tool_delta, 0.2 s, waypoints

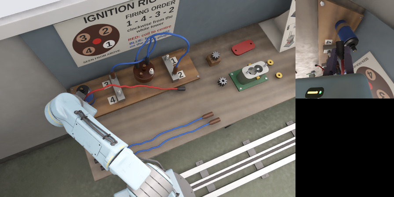R -244 783 278, -5 88 46, -81 -30 49, 18. Base. Camera 939, 2 94 35, 100 -2 0

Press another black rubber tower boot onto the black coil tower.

R490512492501489486482
